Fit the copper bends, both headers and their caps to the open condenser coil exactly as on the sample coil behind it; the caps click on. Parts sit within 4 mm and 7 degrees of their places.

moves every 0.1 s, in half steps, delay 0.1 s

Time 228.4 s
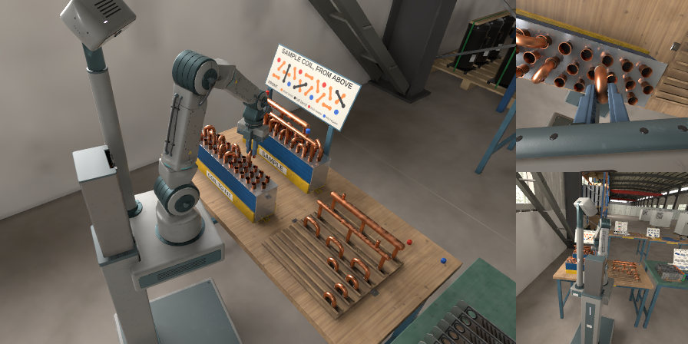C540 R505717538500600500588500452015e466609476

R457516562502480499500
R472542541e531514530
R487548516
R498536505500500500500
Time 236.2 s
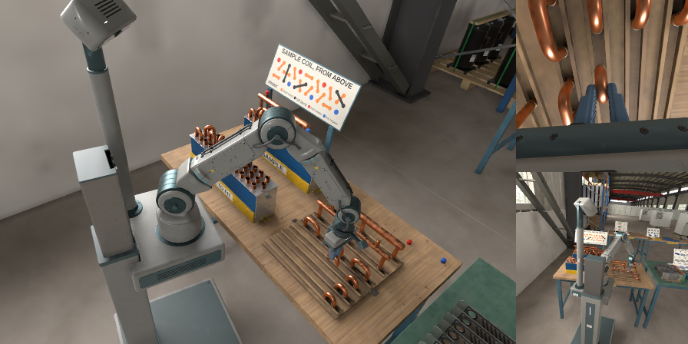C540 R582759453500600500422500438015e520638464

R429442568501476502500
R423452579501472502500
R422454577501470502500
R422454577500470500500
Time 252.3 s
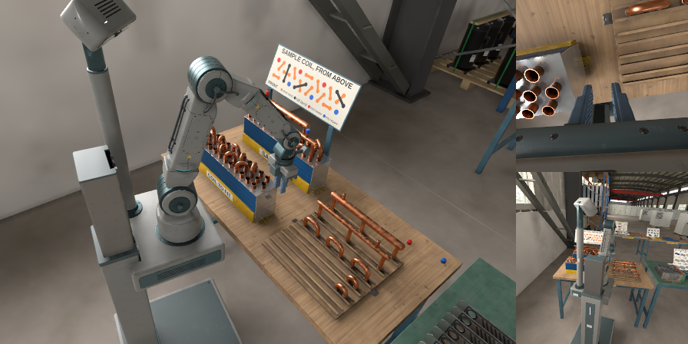C540 R535729498500600501551501414024e475610471

R548522434500540500500
R548522434500540500500
R547520432499540498500
R546522434499540498500
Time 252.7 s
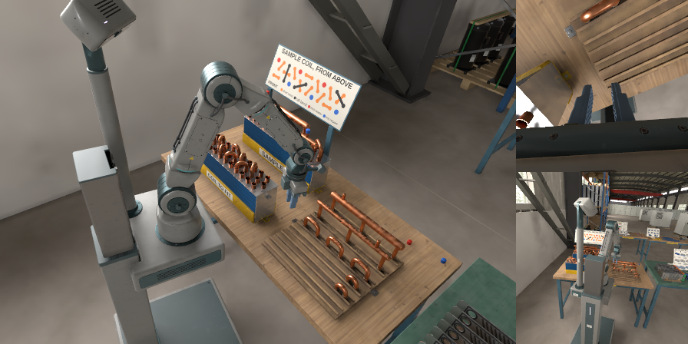C540 R545733484500600500525500403024e483613469

R546522434500542500500
R548522434500540500500
R548520434500540500500
R547520432499540498500
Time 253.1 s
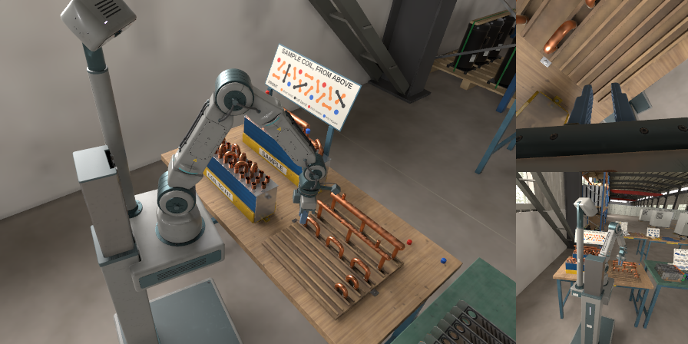C540 R554738471500600500496500400024e491616467

R547522432497540499500
R548522434498540501500
R548522434500540500500
R548520434499540498500
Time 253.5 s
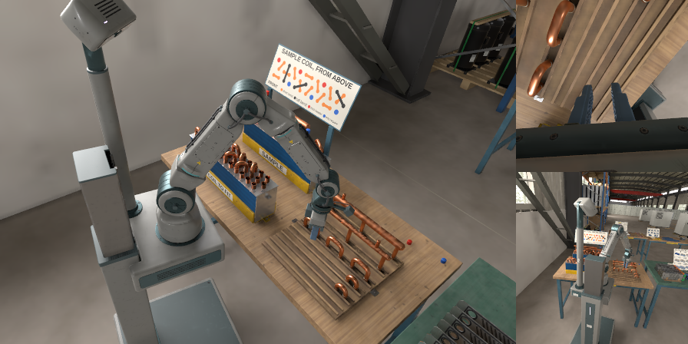C540 R564742457499600500468500405024e500621464

R547522432499540498500
R548522434500540500500
R547522432500540500500
R548522434499540498500
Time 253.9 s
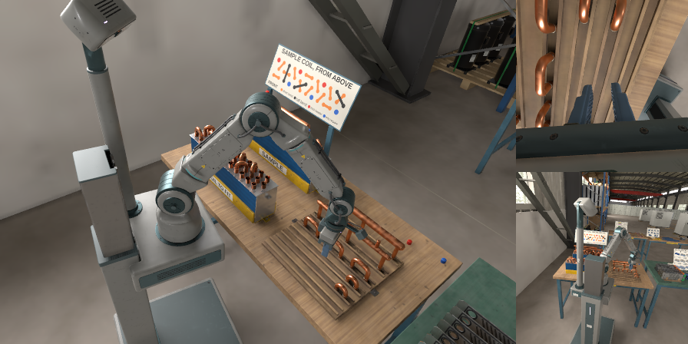C540 R574747443499600500442500418024e510628461

R549528431499538498500
R550542430500532500500
R544558435500524500500
R528572459499514498500
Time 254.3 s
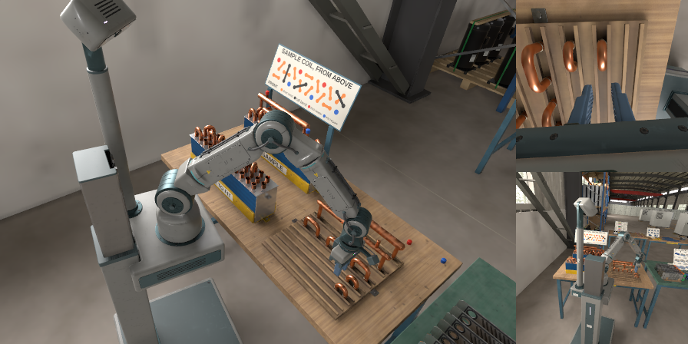C540 R584754429499600500424500435024e519638455

R513572484
R504554498
R500532500
hold
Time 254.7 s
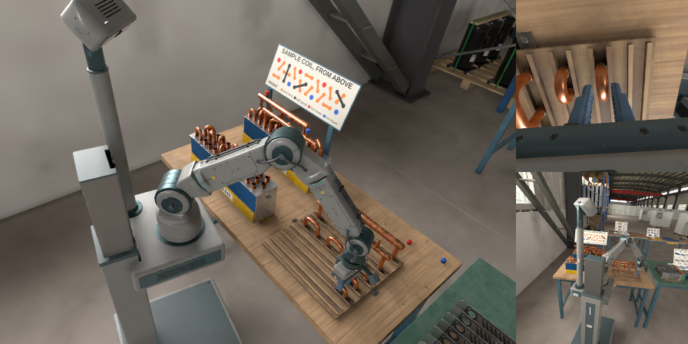C540 R586767425500600500421500438024e527648452

hold
R500500500
hold
R500500500500500500476
hold
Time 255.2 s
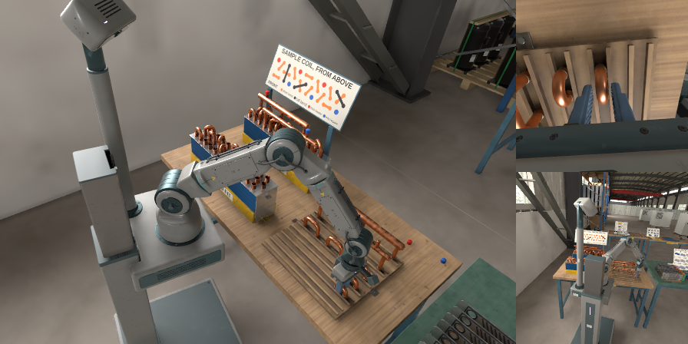C540 R586768425500600500421500438024e527649452

hold
hold
R500494500
R500478500
R495456504
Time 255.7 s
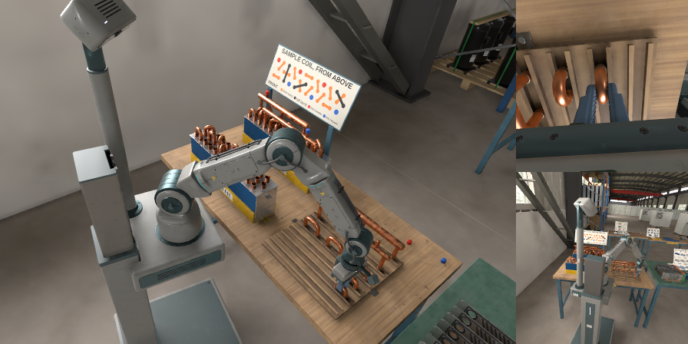C540 R586767425500600500421500438015e527648452

R487428514
R473418533
R451430558
R435450576
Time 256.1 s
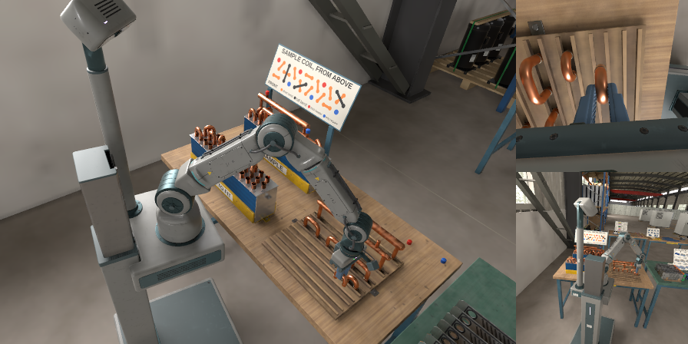C540 R582753430501600500421501438015e521640455

R429460583
R427462584
R428462586
R428462586
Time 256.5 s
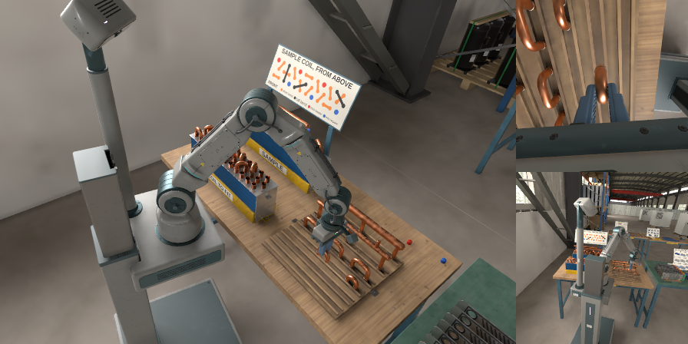C540 R568745447501600500421501438015e508627464

R428462586
R427464584
R427464584
R429464583
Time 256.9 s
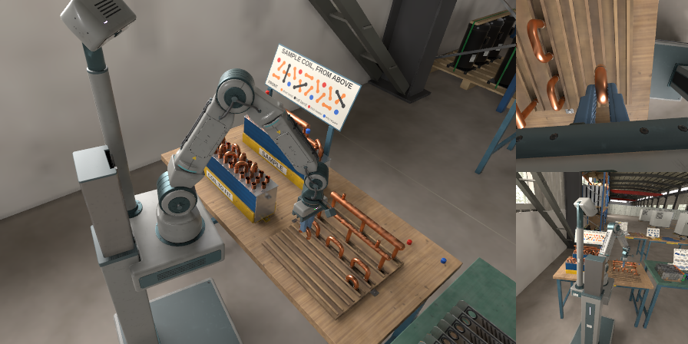C540 R553737464501600500421501438015e492617471

R430464585
R428464586
R427462584
R429464583
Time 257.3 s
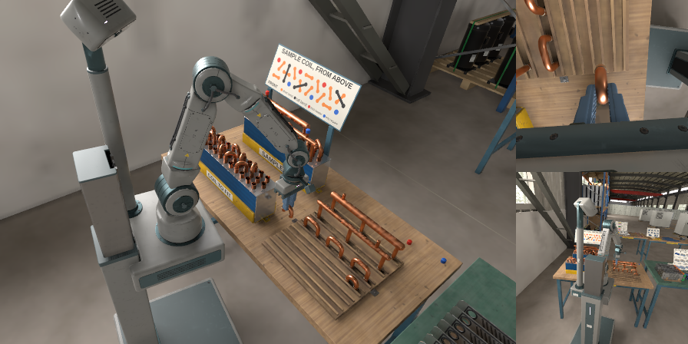C540 R538729482501600500421501438015e476611472

R429464583
R428468586499500503500
R428468586
R428472586
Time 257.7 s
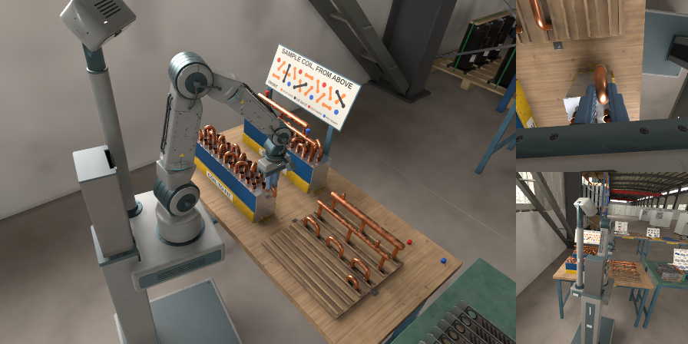C540 R524722499500600500421500438015e463608470

R428474586
R428476586
R431482582
R441496569
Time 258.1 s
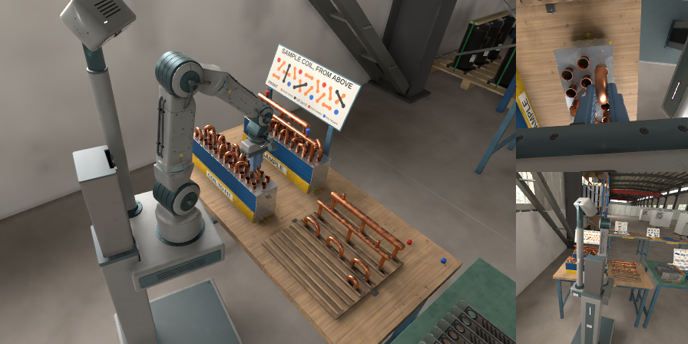C540 R509717516500600500421500438015e457607468

R458524549
R478544529
R492544512500500500500
R498528501
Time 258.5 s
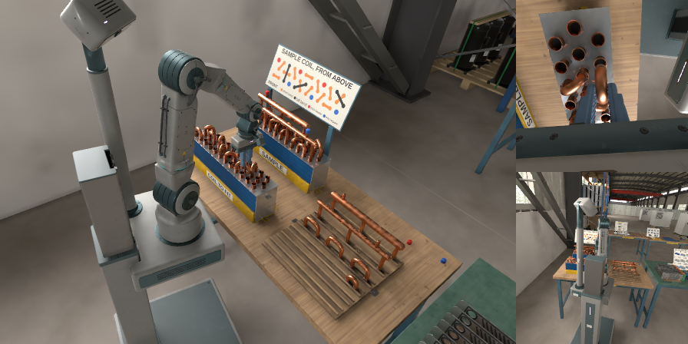C540 R501722526499600500421499438015e458607472

R499512498
hold
hold
hold
R502506499
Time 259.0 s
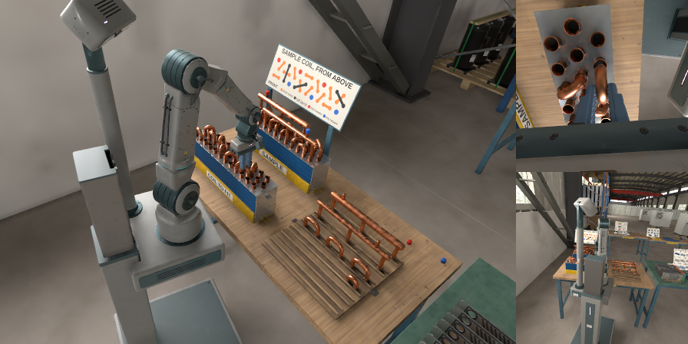C540 R501725526500600500421500438015e459608475

R502514499
R502520499
R502522499
R500522500
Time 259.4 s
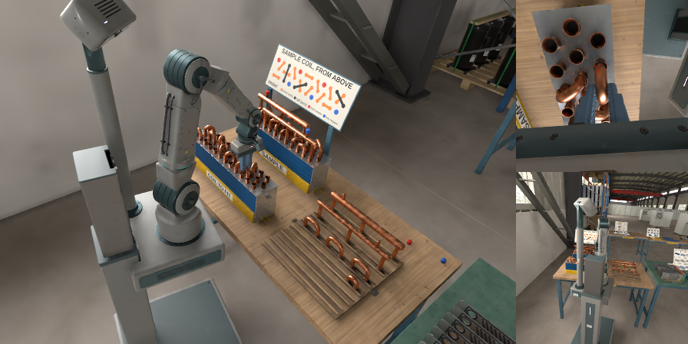C540 R501727526500600500421500438015e461608476

R500518500
hold
R500504500
hold
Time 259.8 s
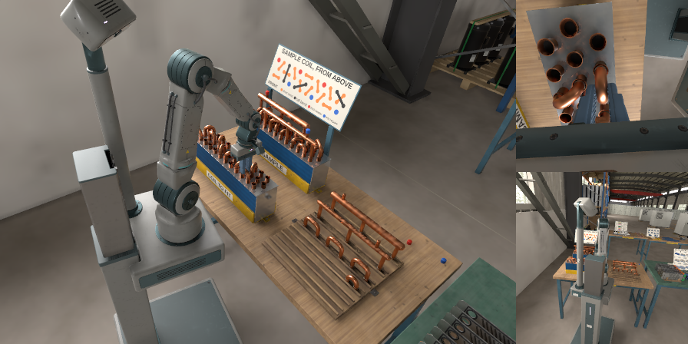C540 R501730525500600500421500438015e462609478

hold
R500500500
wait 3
R500500500500500500510
R500500500500500500509
hold
hold
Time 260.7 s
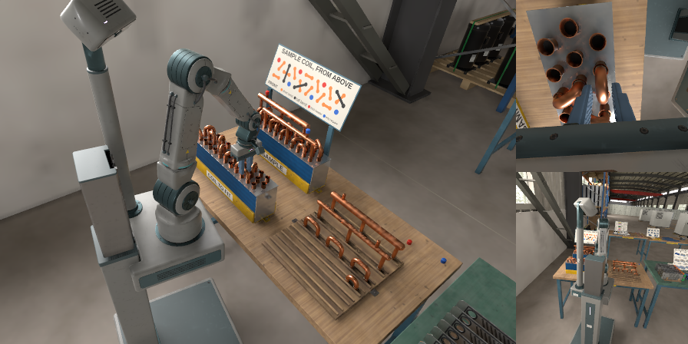C540 R501730526500600500421500438024e462609478

R500494500
R500480500
R505462496
R514444487
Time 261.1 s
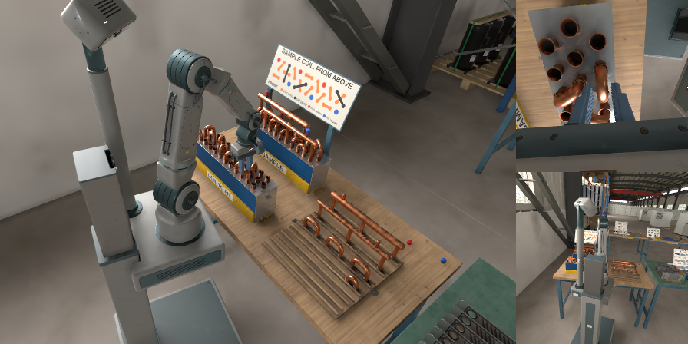C540 R501729526500600500421500438024e461608477

R529448472
R552476449
R571508432
R580526424
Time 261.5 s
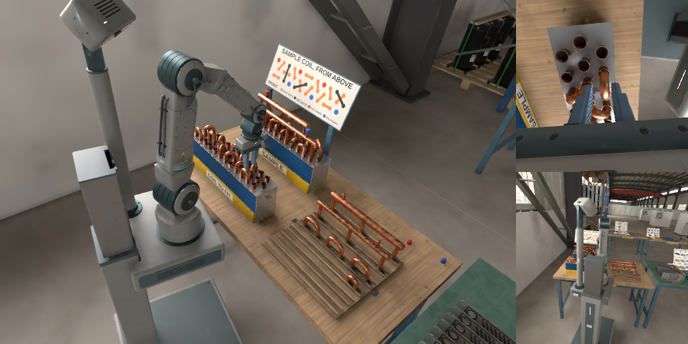C540 R507720520500600500421500438024e458607471

R583530420500500500500
R582530419
R583530420
R583530420
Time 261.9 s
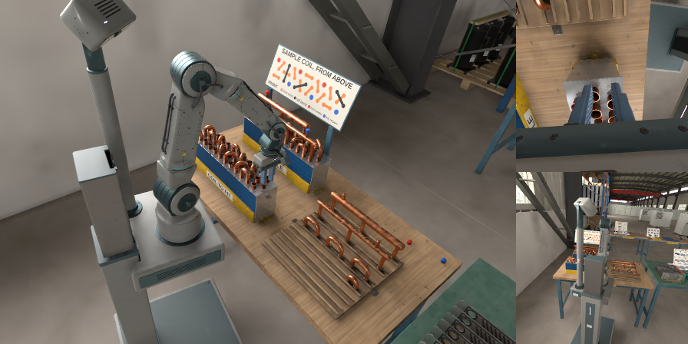C540 R524726504500600500421500438024e466609473

R583530420
R583530420
R583530420
R583532420
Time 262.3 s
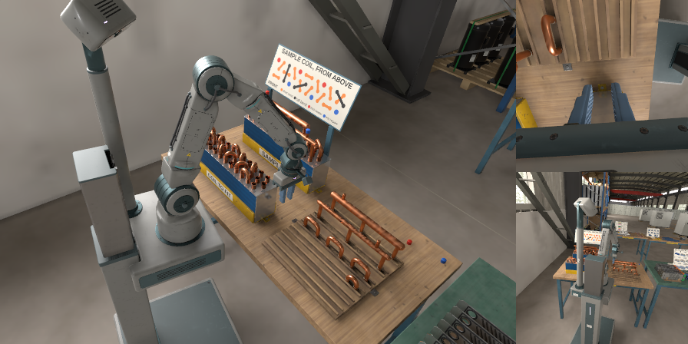C540 R541732488500600500421500438024e479612475

R583532420
R585530420
R585530420
R583530420
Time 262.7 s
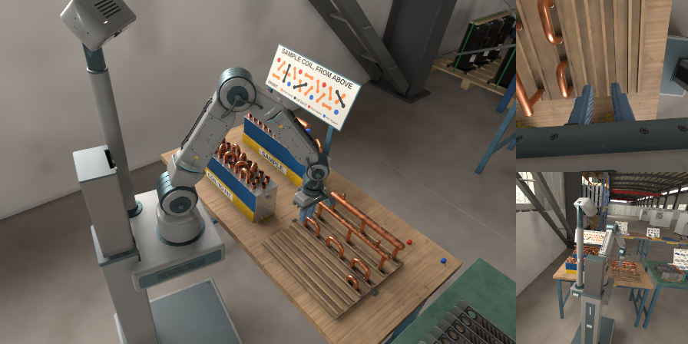C540 R558738471500600500421499438024e495619474

R583530420
R583530420
R583532420
R583532420
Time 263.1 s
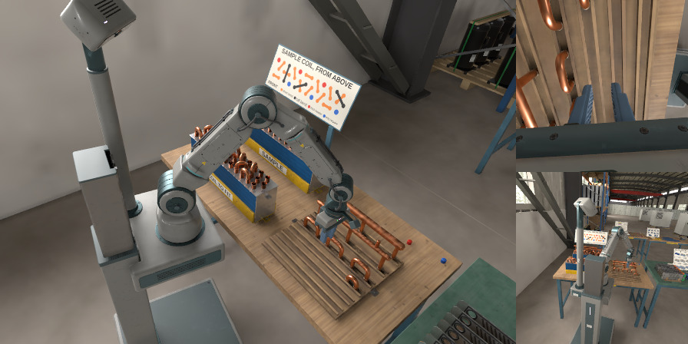C540 R575744455499600500421499438024e510629468

R580534424502500499500
R576544428
R562560441
R539574464
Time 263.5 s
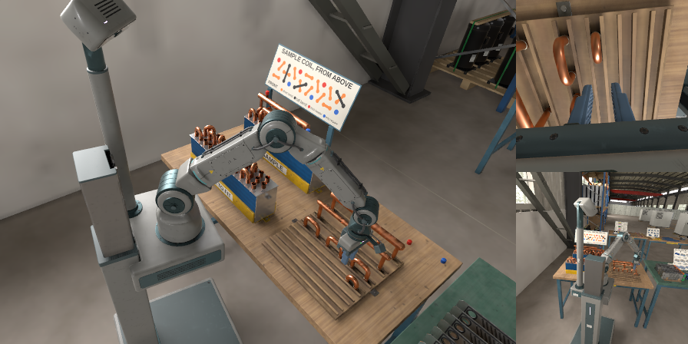C540 R592752439499600501421500438024e523642459

R516574487
R504556498
R501532502
R500512500
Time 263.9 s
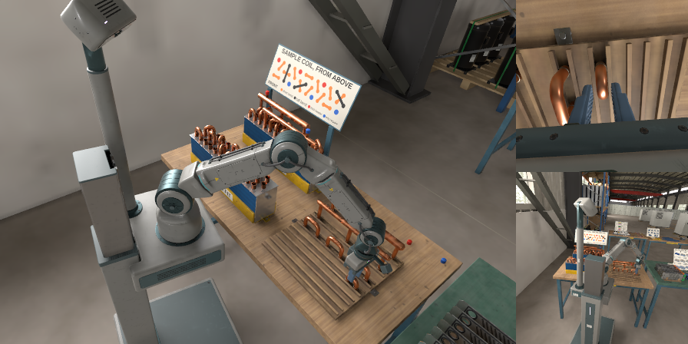C540 R597766434499600501421500438024e531654455

hold
hold
hold
R498500501500500500476
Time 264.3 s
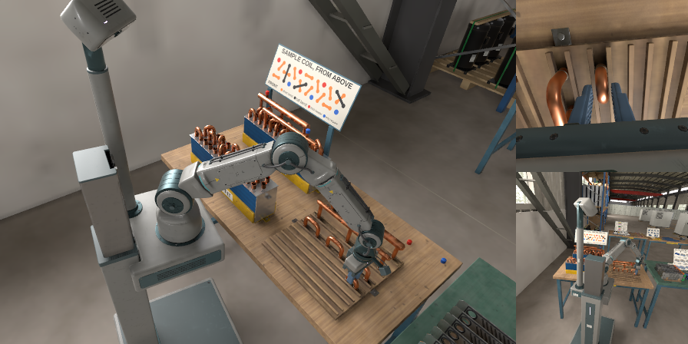C540 R597767434500600500421500438024e531654455

hold
hold
hold
R500494500
R500480500
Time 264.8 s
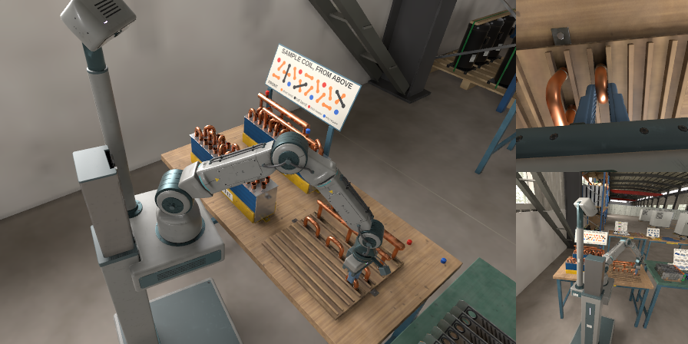C540 R597767434500600500421500438015e531654455

R497456503500498500500
R487428514500496500500
R473416533500492500500
R451428558500484500500
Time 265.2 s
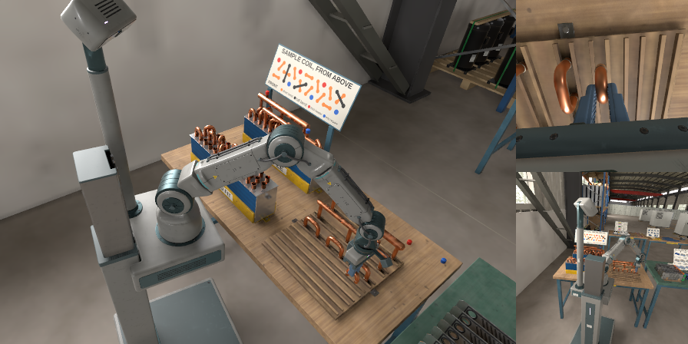C540 R595757436500600500422500437015e528649456

R434448574500476500500
R426460582500472500500
R427462584500470500500
R427464584499470503500
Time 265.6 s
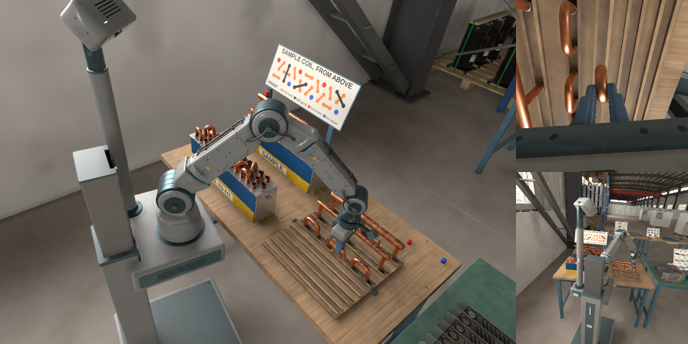C540 R582746451501600500434501425015e516634463

R425464585499470503500
R425464585501470502500
R427462584501468502500
R426462582501468502500
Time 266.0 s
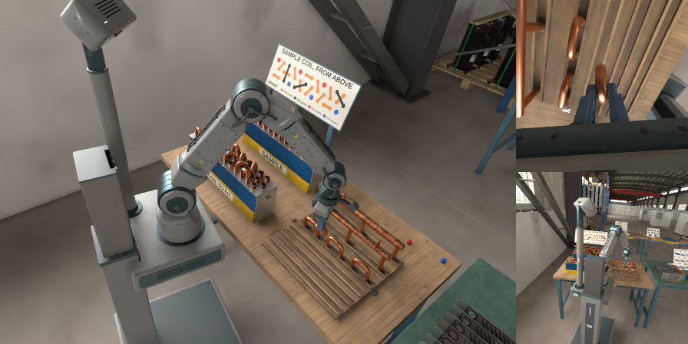C540 R567739468500600500452500412015e502623469

R427464584500470500500
R427464584500470500500
R427462584501470502500
R427462584501470502500
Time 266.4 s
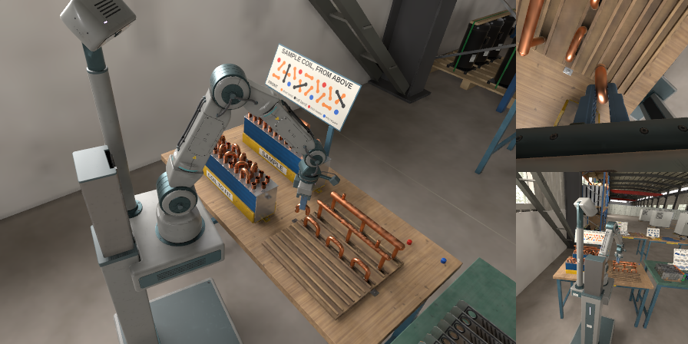C540 R552731485501600500473500404015e488616473

R426464582501470502500
R426464582500470500500
R427464584500470500500
R427462584501468502500
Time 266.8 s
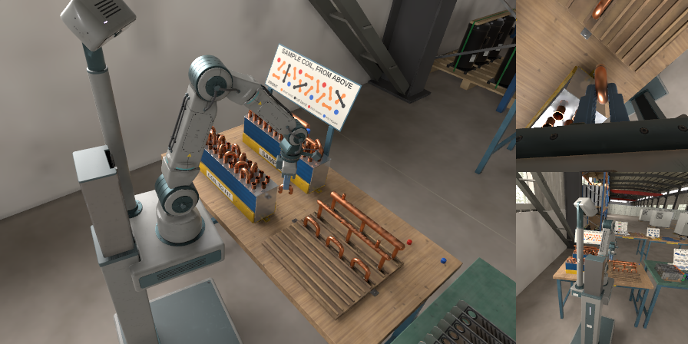C540 R537724502501600500494500400015e475611474

R428466581501472502500
R433470577501478502500
R443488566500486500500
R462518547500492500500
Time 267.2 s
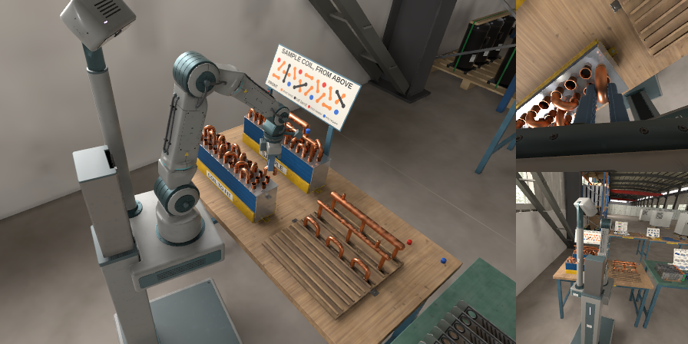C540 R522717519500600500512500401015e466609473

R478540525
R491540510
R496528502
R500514500
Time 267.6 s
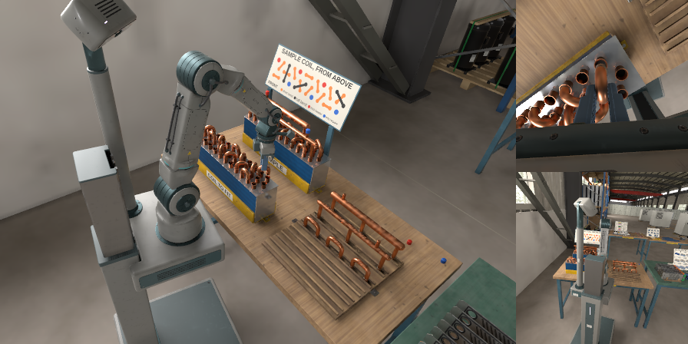C540 R518724524500600500514500401015e468610477

hold
hold
hold
R499506498
R497512499
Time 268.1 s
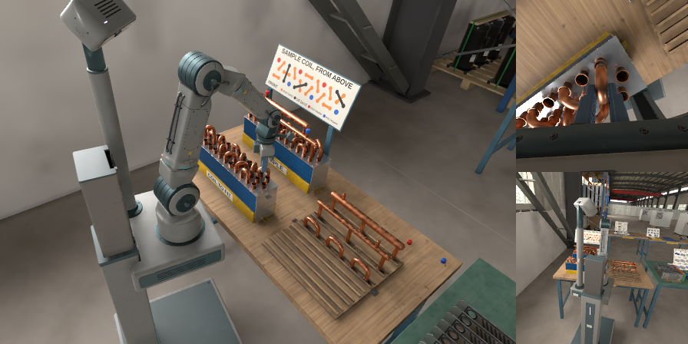C540 R518725524500600500514500401015e469610477

R497520499500498500500
R500522500
R500522500
R500518500
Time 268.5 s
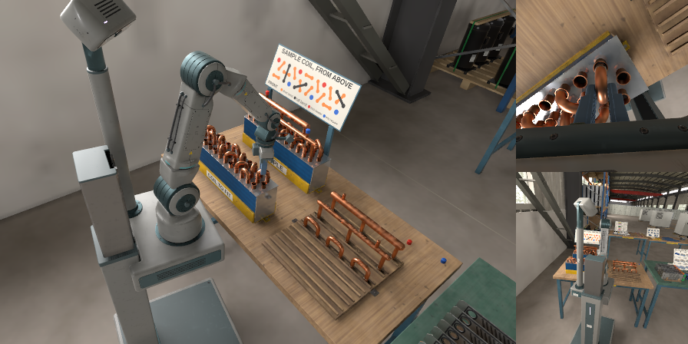C540 R518729524500600500515500401015e471611479

R500510500
hold
hold
R500500500
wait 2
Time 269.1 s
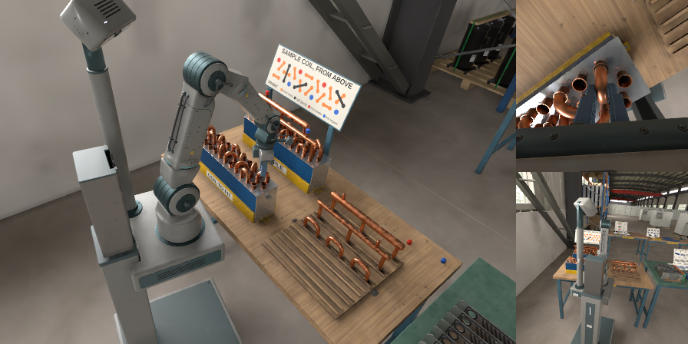C540 R518730524500600500515500401015e472611480

hold
R500500500500500500519
hold
hold
hold
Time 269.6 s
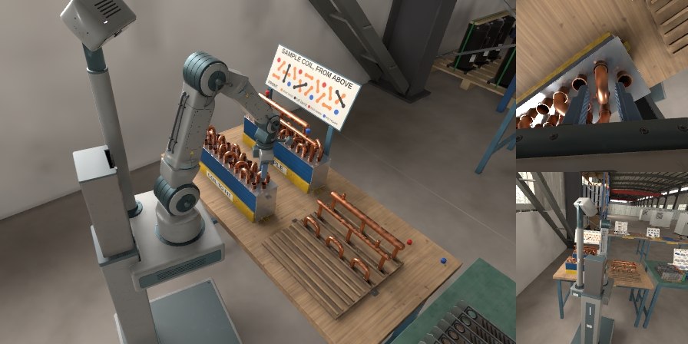C540 R518730524500600500515500401034e472611480

R500496500
R500484500
R502464499500502500500
R507444495500504500500
R517442488500508500500
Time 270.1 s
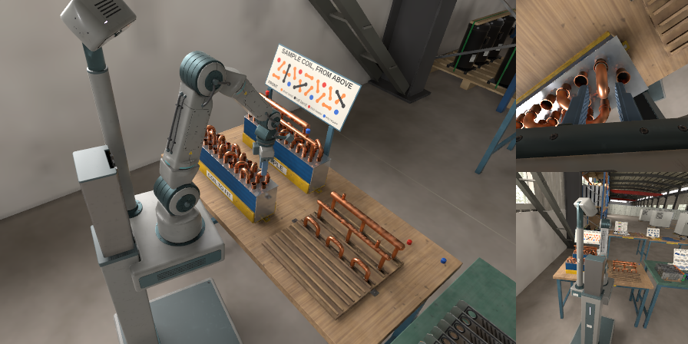C540 R518726524500600500514500401034e470610478

R532466479500516500500
R546496471500524500500
R558520464500532500500
R562530462500536500500
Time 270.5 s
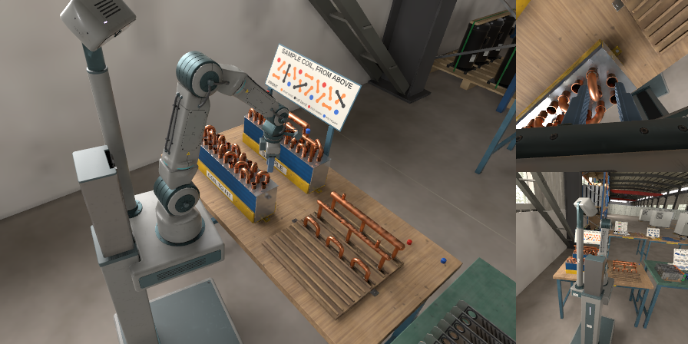C540 R525720519500600500501500400034e468609475

R564536461500538500500
R564538461500538500500
R564540461500540500500
R562542462499538498500
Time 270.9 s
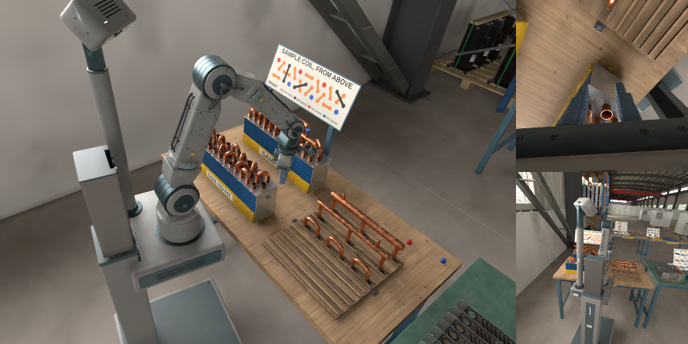C540 R539728511500600500474500403034e478612478

R560542463499538498500
R560542463499538498500
R562540462500538500500
R562542462500538500500
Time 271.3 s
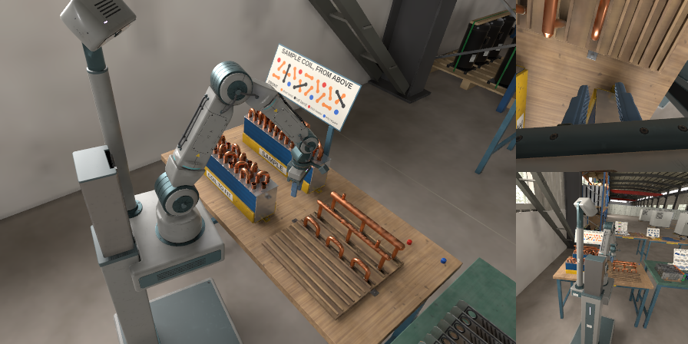C540 R551736503500600500449500414034e489617481

R562542462500538500500
R558548464499538498500
R553560466499534498500
R541572474499528498500
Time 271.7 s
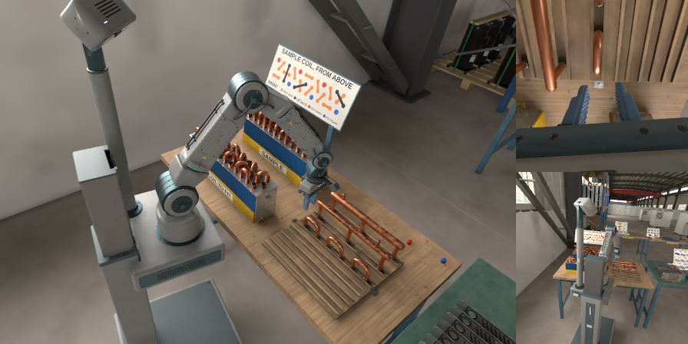C540 R564746496500600500428500431034e500625483

R526576484
R510568493
R502550499
R498528501
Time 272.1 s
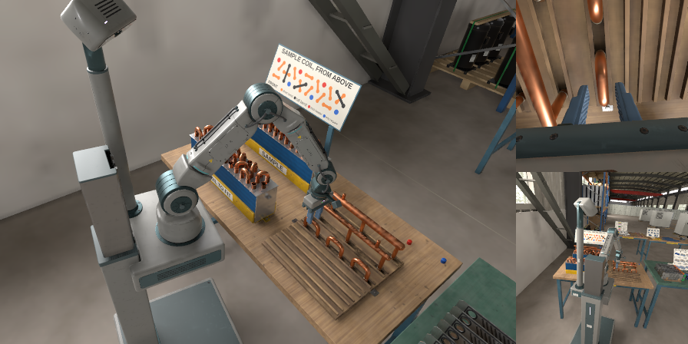C540 R568760493500600500422500438034e511634485

R498512501
hold
R500500500
hold
R500498500500502500466
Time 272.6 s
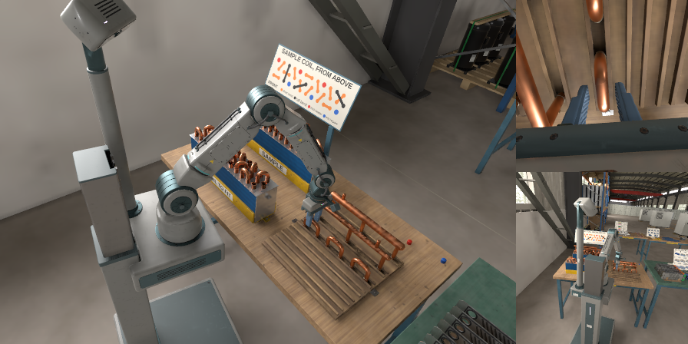C540 R568763493500600500422500438034e513636486

hold
hold
hold
R500494500
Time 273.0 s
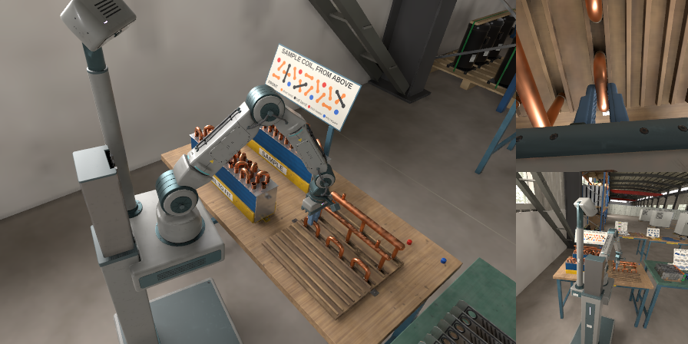C540 R568763493500600500421500438014e513636486

R500480500
R499456503500498500500
R492426508500496500500
R481408517500492500500
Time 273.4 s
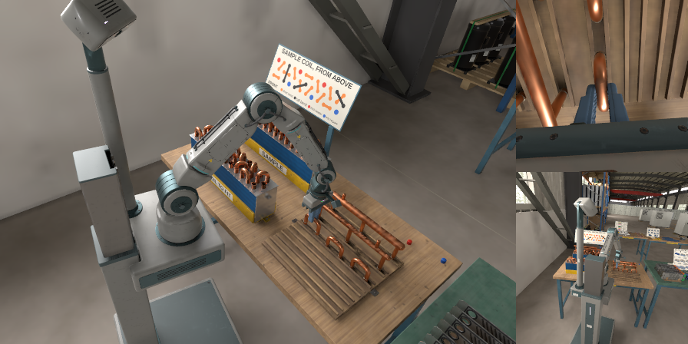C540 R568757493500600500422500438014e511633485

R465404530500486500500
R450410541501476502500
R443414551501470502500
R442418551501466502500
